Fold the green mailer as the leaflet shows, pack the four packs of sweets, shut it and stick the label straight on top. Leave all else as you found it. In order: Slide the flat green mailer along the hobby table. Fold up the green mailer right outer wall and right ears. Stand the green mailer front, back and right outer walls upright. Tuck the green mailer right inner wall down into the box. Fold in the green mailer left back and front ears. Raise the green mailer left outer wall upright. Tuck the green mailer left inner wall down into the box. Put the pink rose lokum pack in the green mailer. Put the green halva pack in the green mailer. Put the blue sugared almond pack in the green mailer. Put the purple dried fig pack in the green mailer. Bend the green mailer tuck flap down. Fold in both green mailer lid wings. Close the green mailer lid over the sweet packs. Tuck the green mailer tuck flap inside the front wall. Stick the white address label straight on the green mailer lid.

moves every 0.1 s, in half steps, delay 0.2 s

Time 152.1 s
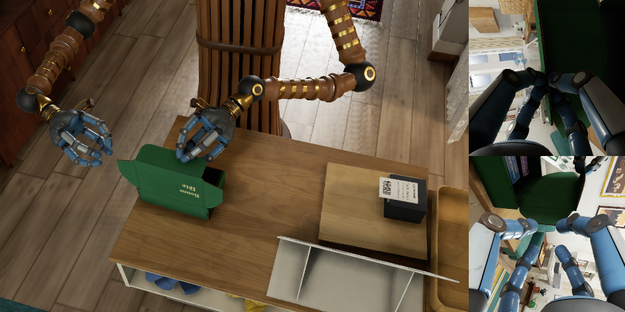C552 R407772468581524447476431432045t500468679i532500679m500532679r468500679e367761609 L471762454433523430463572559003t500511678i513499678m501488677r488501677e609768549

L499538493464494502500t500490494i486507492m496509495r512498493
L498538490465492500500
L497538488463492499500t500491495i485502491m498513492e419560584
L496534489473492497500e431542561
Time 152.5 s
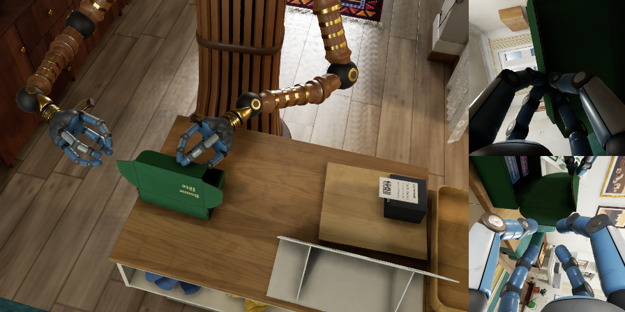C552 R407772468581524447476431432045t500468679i532500679m500532679r468500679e367761609 L470767453434500424460584536005t500511678i514497678m502487678r487501677e598783569

hold
L501516498501498498500
L503512499
hold
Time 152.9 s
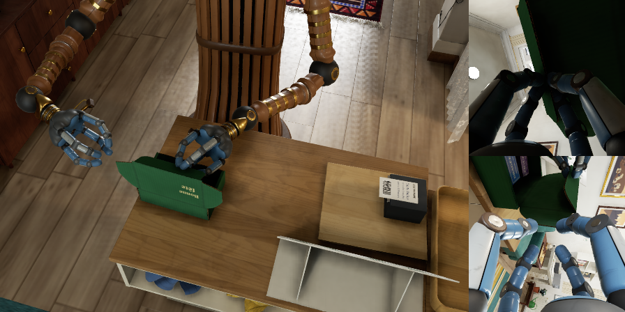C552 R407772468581524447475431432045t500468679i532500679m500532679r468500679e367761609 L469769452437490423459588522006t500511678i515495679m502485679r487501678e589789578

L505504504509500500500t500494496i487504493m497513493r510499494
L508492510523506504500t500504498i498504496m497502496r499499497e558468449
L511482514533510504500t500511499i512504499m498489499r486499500e583448423
L513476515537508501500t500517502i517504501m498483501r481499502
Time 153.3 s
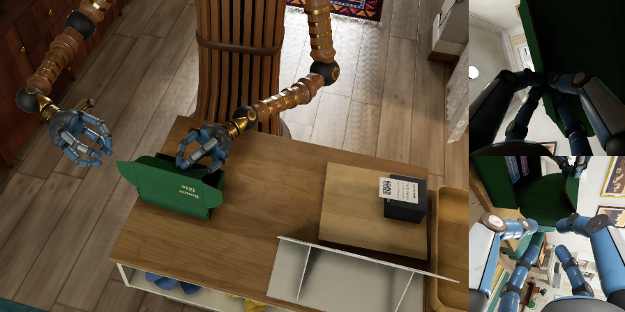C552 R407772468581524446475431432045t500468679i532500679m500532679r468500679e367761609 L470768453435493424457586529007t500512677i515496678m502485678r487501677e593787575

L516470518538506499500t500518502i516503502m498482502r482500503
L517464521538504499500i512504502m498488502r490500502
L521460522538502499500i508503501m499496501r497500501
L525456527538502499500t500501500
